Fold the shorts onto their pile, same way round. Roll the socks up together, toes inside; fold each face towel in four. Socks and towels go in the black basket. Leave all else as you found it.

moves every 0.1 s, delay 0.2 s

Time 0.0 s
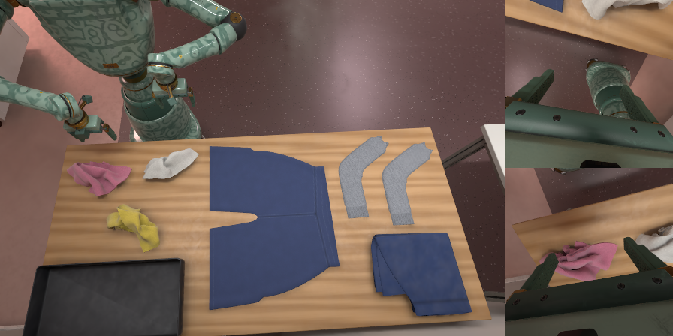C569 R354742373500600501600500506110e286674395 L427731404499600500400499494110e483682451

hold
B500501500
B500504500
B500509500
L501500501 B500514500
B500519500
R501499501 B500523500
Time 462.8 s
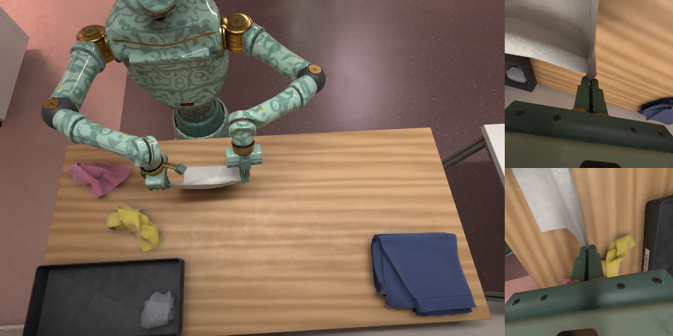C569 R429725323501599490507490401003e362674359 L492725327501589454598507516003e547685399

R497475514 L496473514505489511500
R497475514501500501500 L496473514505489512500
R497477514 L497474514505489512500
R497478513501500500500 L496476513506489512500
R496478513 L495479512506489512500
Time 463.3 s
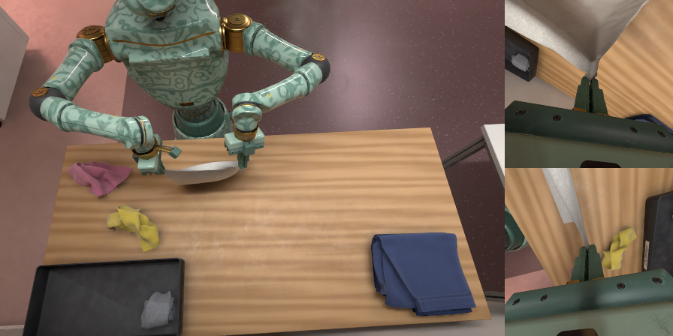C569 R427712330501600491506491401003e359665361 L491711334491592461590524535003e549678402

R496479511502500500500e496491504 L496482511505489512500
R497480510 L496486510505489512500
R498482509 L496489509505490512500
R498484507 L496494507505491512500
R498484506 L495497505505491513500
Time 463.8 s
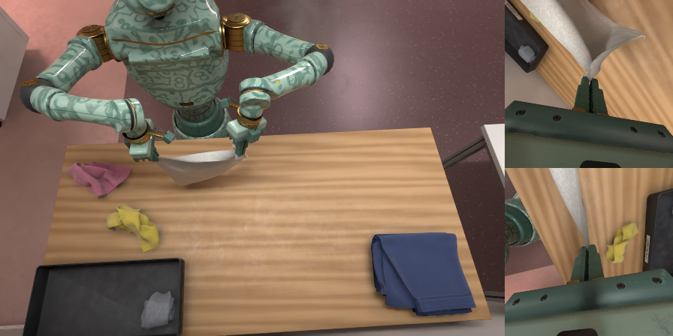C569 R425700336501600493506493400003e357659364 L489701340478592467574538555003e551673406

R498484506 L494500505505491513500
R498484505 L494502506506492513500
R497485505 L493503505506493514500
R497486504 L493504504505493514500
R498487504 L492504504505492513500
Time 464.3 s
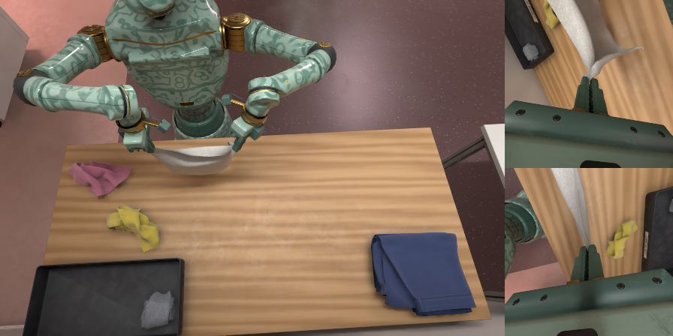C569 R424692339501600493506493400003e357654366 L486700343462588471554546570003e554675410

R498487504 L492505504506492513500
R498487504 L491506504506493513500
R498488503 L491507503505493514500
R498488503 L490507503505492514500
R498489503 L490506502505492513500
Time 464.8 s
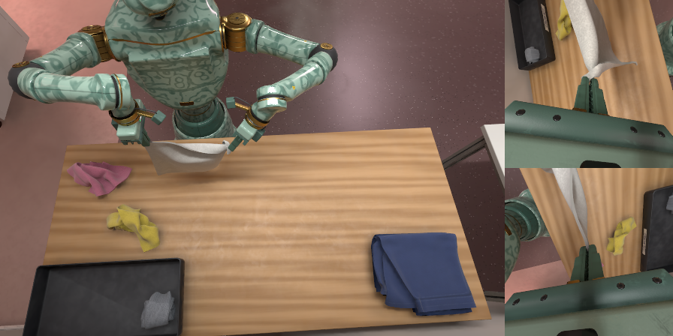C569 R423685341501600493506493400003e357649368 L482703345445579474532549581003e556680414

R498490503 L489507502505492513500
R498491503 L489508501506493514500
R499491503 L489508501506494514500
R499491502 L489507500507495513500
R498491502 L487508501508497513500
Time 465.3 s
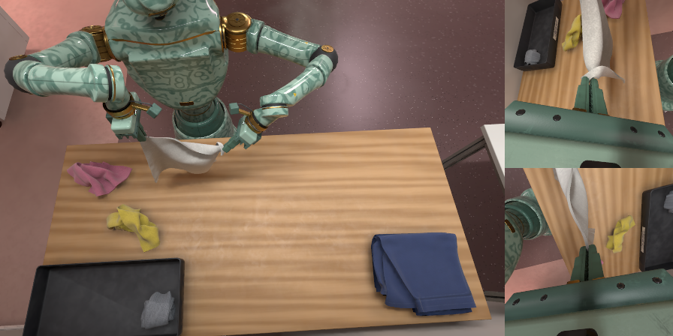C569 R422679342501600493506493400003e357646370 L476707346430566472508545589003e558686417

R498492502 L484510501508498514500
R498493502 L482511500509499514500
R499493502 L481512500509499514500e495512491
R499493502 L479513500508499514500e495513492
R499493502 L478514501508499514500
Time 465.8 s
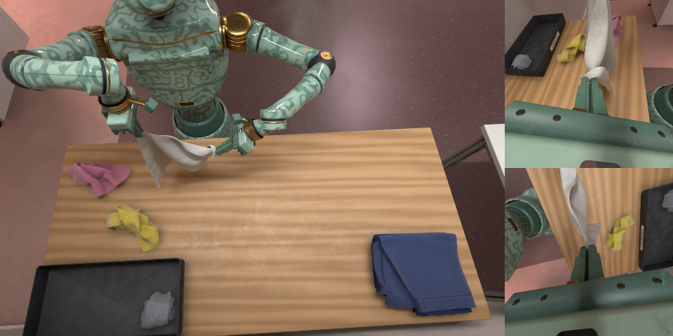C569 R422675343501600493506493400003e357643372 L468712346417551477493531595003e558692416

R499493501 L476515501509500513500
R499494501 L475516500509500513500
R498495501 L474516499509499513500e487534491
R498495501 L475516500508499513500e484541494
R499496501 L480513500507499511500e485536497
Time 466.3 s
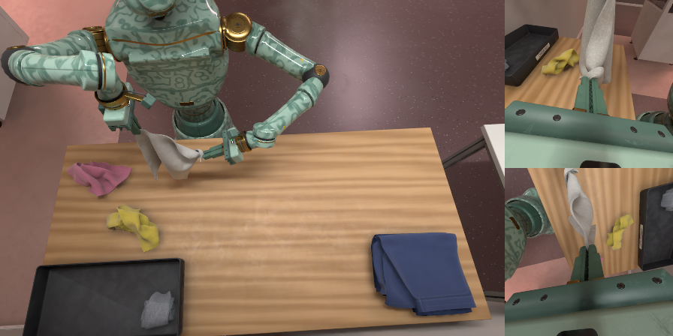C569 R421672344501600493506493400003e357641373 L456720346407532483487513598002e554702411

L486509500505499508500e488526499
R500499501 L492505501
hold
hold
hold
